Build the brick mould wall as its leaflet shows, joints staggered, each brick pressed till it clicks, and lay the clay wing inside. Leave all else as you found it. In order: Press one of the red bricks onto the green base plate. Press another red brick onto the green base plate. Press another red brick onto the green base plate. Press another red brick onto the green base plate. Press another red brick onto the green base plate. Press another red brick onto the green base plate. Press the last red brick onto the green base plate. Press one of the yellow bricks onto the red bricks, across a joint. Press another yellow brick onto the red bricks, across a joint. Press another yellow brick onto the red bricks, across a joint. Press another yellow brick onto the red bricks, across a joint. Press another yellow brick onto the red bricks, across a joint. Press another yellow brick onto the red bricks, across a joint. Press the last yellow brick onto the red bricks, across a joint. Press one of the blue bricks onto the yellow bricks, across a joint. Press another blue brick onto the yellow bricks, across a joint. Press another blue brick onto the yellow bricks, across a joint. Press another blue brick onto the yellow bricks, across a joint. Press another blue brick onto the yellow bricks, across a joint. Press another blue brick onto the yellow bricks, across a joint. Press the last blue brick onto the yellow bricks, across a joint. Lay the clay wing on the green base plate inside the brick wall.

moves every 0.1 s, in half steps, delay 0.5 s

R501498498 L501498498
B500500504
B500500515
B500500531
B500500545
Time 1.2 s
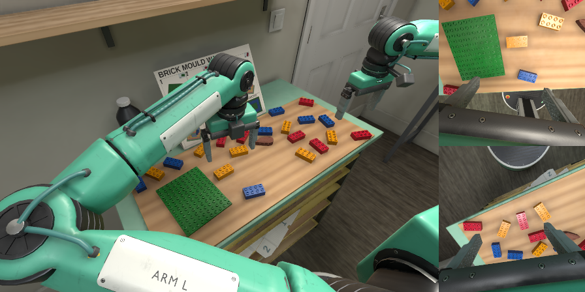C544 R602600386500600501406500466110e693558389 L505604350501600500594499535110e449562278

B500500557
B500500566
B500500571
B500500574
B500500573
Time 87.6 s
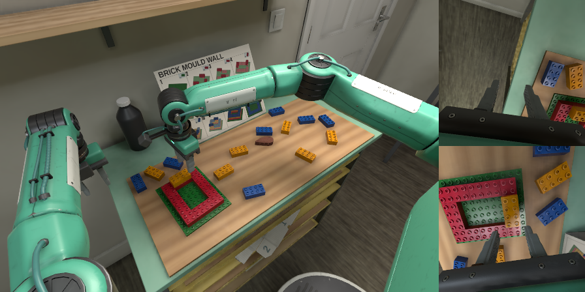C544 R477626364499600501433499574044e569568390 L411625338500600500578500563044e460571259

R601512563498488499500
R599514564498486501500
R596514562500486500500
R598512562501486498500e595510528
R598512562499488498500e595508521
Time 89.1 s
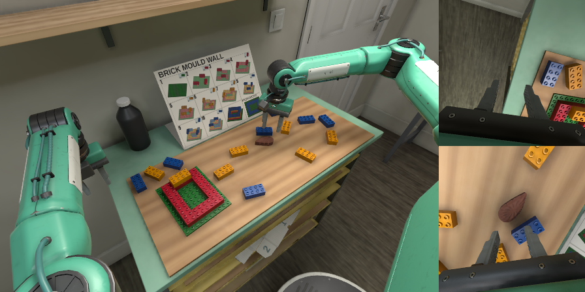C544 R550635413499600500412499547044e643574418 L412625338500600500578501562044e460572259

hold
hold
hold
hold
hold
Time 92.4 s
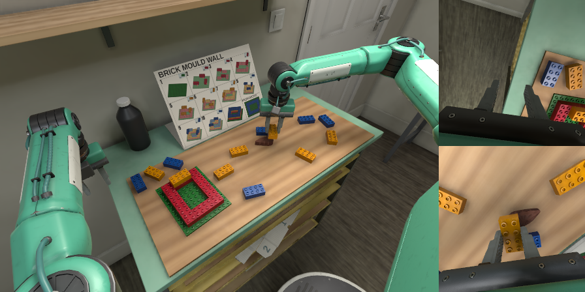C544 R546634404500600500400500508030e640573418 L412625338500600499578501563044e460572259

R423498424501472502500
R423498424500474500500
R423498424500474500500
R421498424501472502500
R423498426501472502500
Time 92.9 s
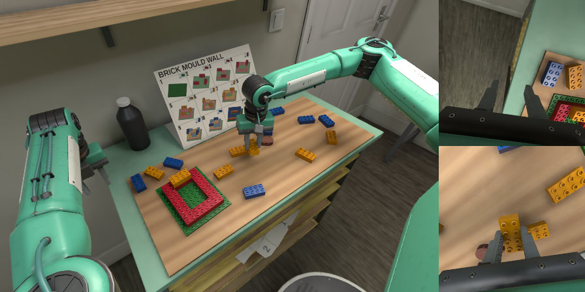C544 R523634382500600500402500481030e610571414 L411625338500600500578501563044e460571259

R425498425501474502500
R431498430501474502500e420500443
R440500440501474502500
R460502461499478502500
R480506479498486501500
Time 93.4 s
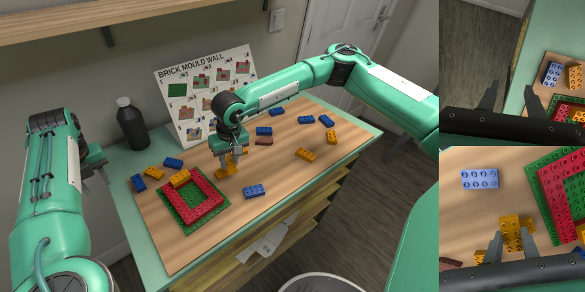C544 R504633364500600500409500459030e589572406 L411625338500600500578501563044e460571259

R494506493500494500500
R501506498
R504502501501500502500
hold
hold
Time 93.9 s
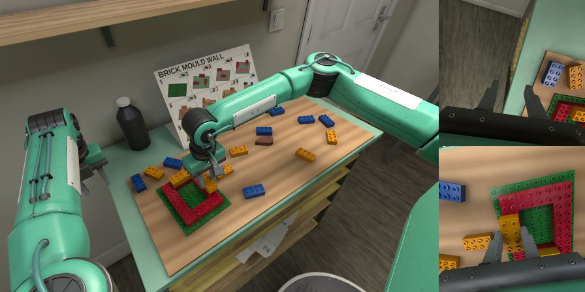C544 R488634349500600500420500440030e570573392 L411625338500600500578500563044e460571259

hold
hold
hold
R505498503
hold
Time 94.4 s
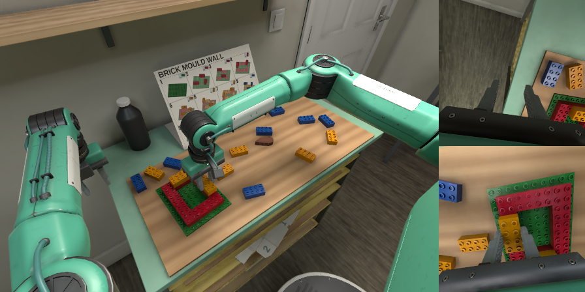C544 R488635349500600500421500439030e570573392 L411625338500600500578501563044e460571259

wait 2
R504502499
R504506499499498498500
R502508499
R502510499500500500500
R502524499
R504540501
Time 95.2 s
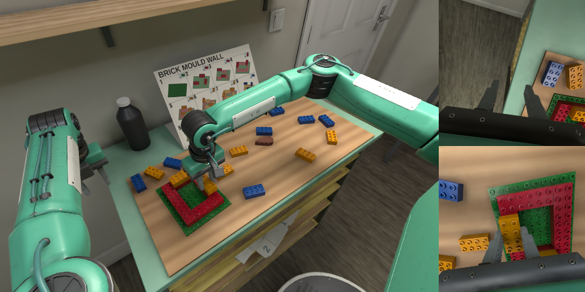C544 R488636350500600500421500439030e570573392 L411625338500600500578501563044e460572259

R504546501
hold
R504524501
R504506501
R504502501
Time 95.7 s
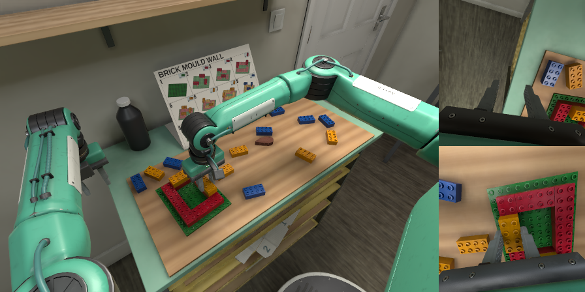C544 R488637349500600500421500439030e570574392 L412625338499600500578501562044e460571259

hold
hold
hold
R504500499499500498514
hold
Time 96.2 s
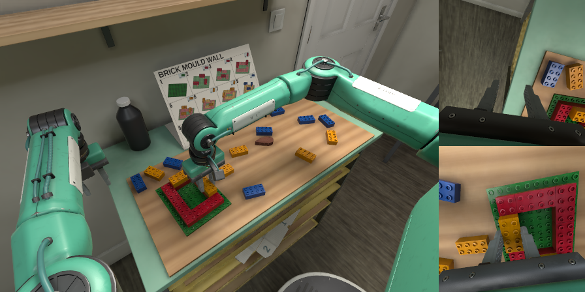C544 R488638349500600500421500438030e570575392 L411626338500600500578501562044e461572259

R504498499
hold
R504488501 L509500504500496500500
R504478501 L516504512500490500500
R509460504 L535512530500484500500
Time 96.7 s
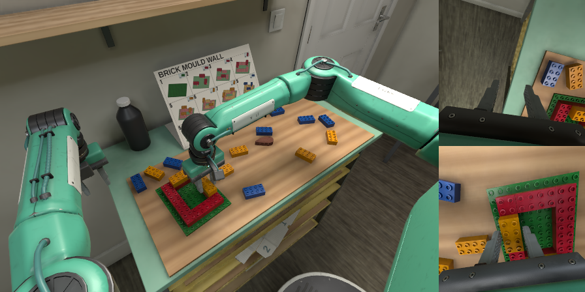C544 R488638349500600500421500438044e570575392 L411625338500600500578501563044e460572259

R521446507500498500500 L552518546500480500500
R548446516 L569524560500478500500
R573460525500496500500 L575526566500476500500e521512554
R595480536500494500500 L579528569500476500500e525510560
R606494539500494500500 L578526570501476502500
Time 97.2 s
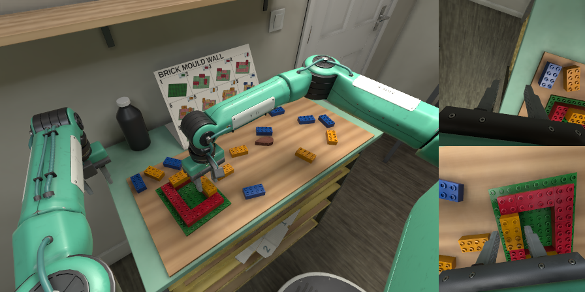C544 R488635350501600500421501438044e570574392 L413626340500600500575500566044e461572260

R610504538500496500500 L570526564501476502500
R610510538500496500500e599504549 L561522554502478499500
R610514538499496498500 L541514534502482499500
R608518536499494498500 L523508516500488500500
R608520536 L509502504500494500500
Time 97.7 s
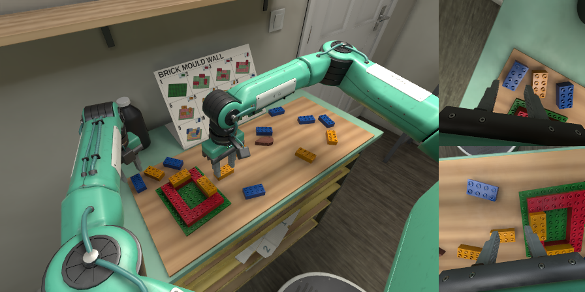C544 R508626357500600500424500435044e587568404 L432634359500600499558501582044e466575272

R610520538500496500500
R610518538500494500500
R608518536499494498500e618516513
R606516537499496498500e619514504
R606516537500496500500e623518495
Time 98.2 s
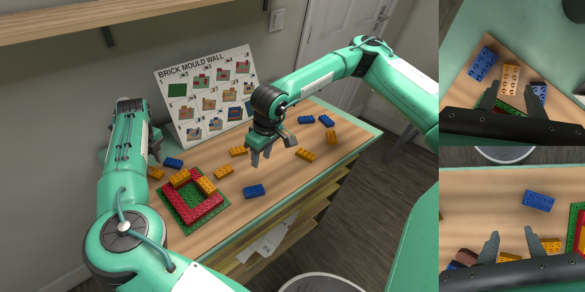C544 R536630367500600500426500432044e615570415 L442638367500600499546501589044e469577279

R598516533500496500500
R585514528499496498500
R557508519501496498500
R529504508
R511500501500498500500
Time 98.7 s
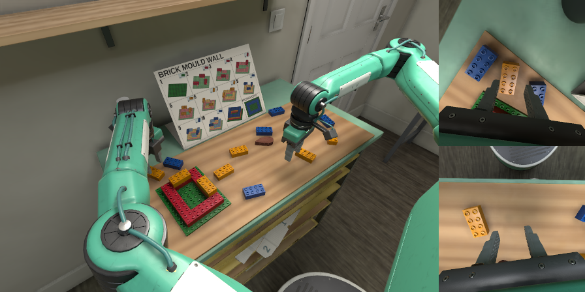C544 R561634377499600500429500429044e641574418 L442638367500600500546501589044e469577279

hold
hold
R499498496 L501498498
hold
hold
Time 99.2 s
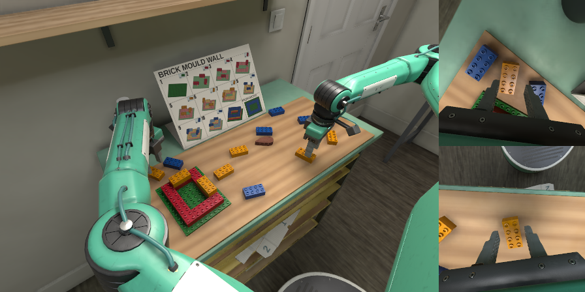C544 R577637382500600500431500427044e663578415 L442638367500600500546501589044e469577279

R499498496 L499498496
R496498495 L496500495
hold
hold
hold
L498502494
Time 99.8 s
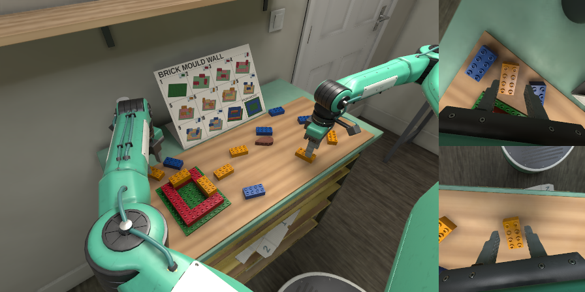C544 R578637382500600500432500427044e664579415 L442638368500600499546501589044e469577279

L498510492502498499500
L495518491
L496522493500498500500
L498522494500498500500
L501522496
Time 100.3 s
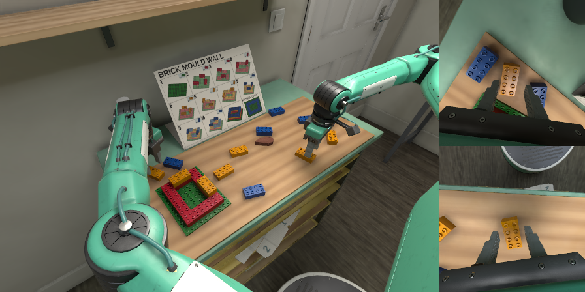C544 R577637382500600500432500427044e664579415 L441638367500600499546501589044e469577279

L501514496
L501508498500500500476
hold
L501500498
hold
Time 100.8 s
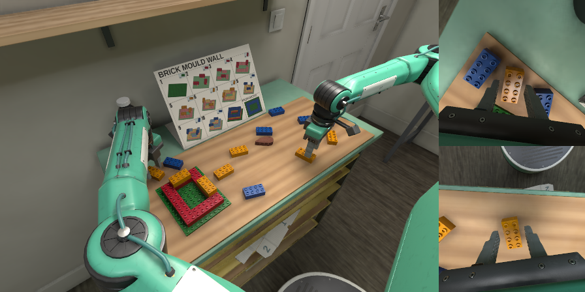C544 R577637382500600500432500427044e664579415 L440644366500600500544500590044e469580278

hold
L501490496e504490507
L502478493500502500500e502484501
L512454484500508500500
L522438469500516500500
L535428453500518500500
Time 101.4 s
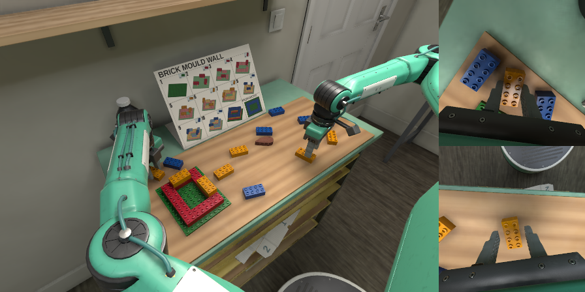C544 R577637382500600500432500427044e664579415 L440646366500600500544500590030e468581278

L545436440500520500500
L552454434500520500500e474468430
L553474431499520498500e477478434
L553490431499520498500e480488435
L553500431499520498500
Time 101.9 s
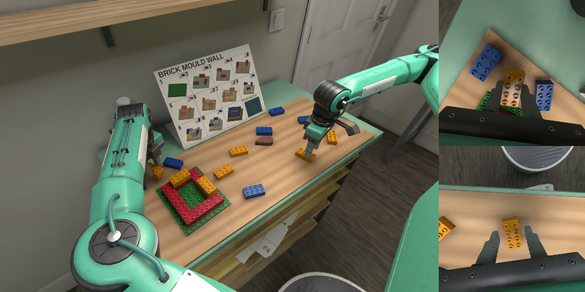C544 R577637382500600500432500427044e664578415 L443638364500600500549500587030e466576274

L553512431498520499500
L551524436498520499500
L542536449499520498500
L529540463499518498500
L516530477500512500500e496508487
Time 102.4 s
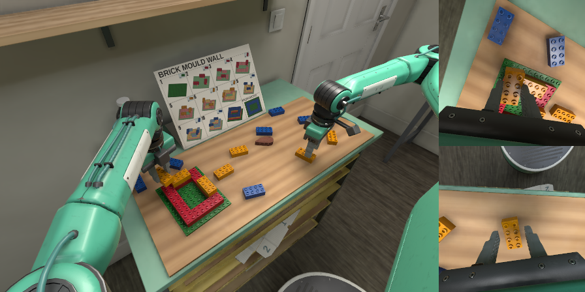C544 R577637382500600500432500427044e664579415 L456627348499600501564500577030e460568255

L507516490
L501504498
hold
hold
L501498498
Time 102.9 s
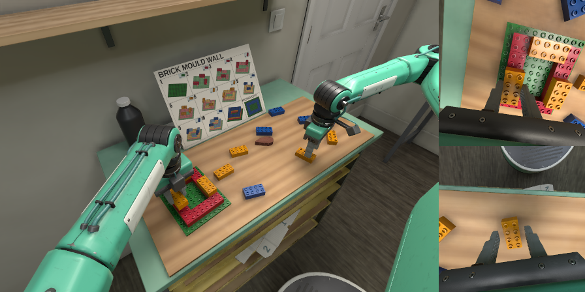C544 R577637382500600500432500427044e664579415 L467634334500600500577500564030e456571242

hold
hold
hold
L502498499
hold
hold
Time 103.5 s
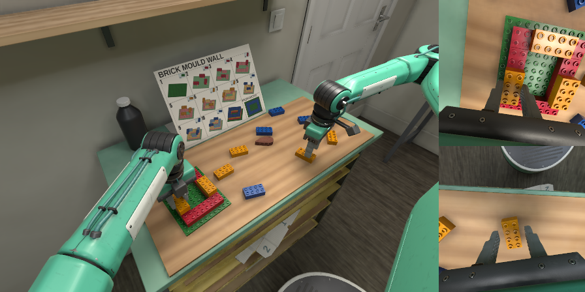C544 R577637382500600500432500427044e663579415 L468637333500600500578500562030e456571241

hold
L499498498
R499500498
R502510499 L499502498
R502522499 L499508498
R502528499 L500522500
R502530499 L500536500
R500522500 L499542498499500498500
R496512501500500500476 L499540498
